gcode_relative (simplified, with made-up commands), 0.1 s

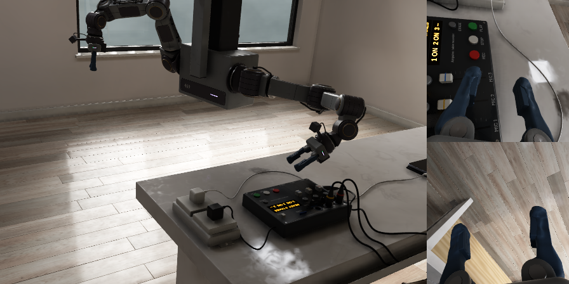R 372 -330 236, 12 4 -99, -47 -88 -9, 72. L 229 580 118, 71 -40 -57, -48 -88 1, 40. Base. Camera 1284 1260 645, -67 -65 -37, -72 69 7

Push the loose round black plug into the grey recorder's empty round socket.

T2 G91 G1 X-20.3 Y10.2 Z-1.8
